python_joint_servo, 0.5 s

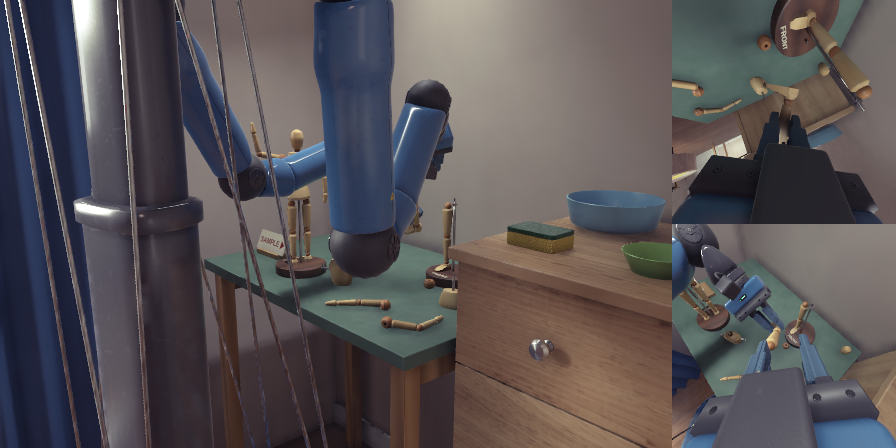R joints -11 -2 135 18 -83 -31, 504 -68 300, 67 43 -61, 65 -73 20, 42. L joints -5 23 79 49 -91 61, 583 3 174, 6 -76 -65, 75 -39 53, 16. Torso joints 705. Base. Camera -583 -714 474, 76 61 -23, 63 -78 -2
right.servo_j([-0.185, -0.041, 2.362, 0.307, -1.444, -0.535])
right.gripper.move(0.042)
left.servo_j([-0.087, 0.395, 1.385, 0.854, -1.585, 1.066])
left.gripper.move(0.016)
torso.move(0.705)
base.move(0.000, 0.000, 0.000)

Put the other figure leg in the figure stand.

right.servo_j([-0.184, -0.040, 2.361, 0.307, -1.443, -0.535])
left.servo_j([-0.072, 0.357, 1.415, 1.032, -1.488, 1.247])
left.gripper.move(0.000)
